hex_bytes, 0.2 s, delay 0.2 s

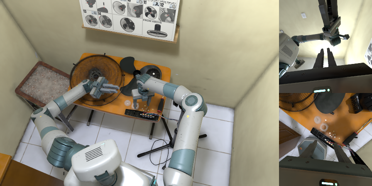R -31 1477 633, -9 99 -11, 96 12 24, 74. L -174 1299 655, 79 -50 -35, 40 0 91, 15. Base. Camera 2259, -3 90 44, 100 3 0

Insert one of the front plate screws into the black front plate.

7FD80B8CC7FB809805786800800800800800800E29800800800
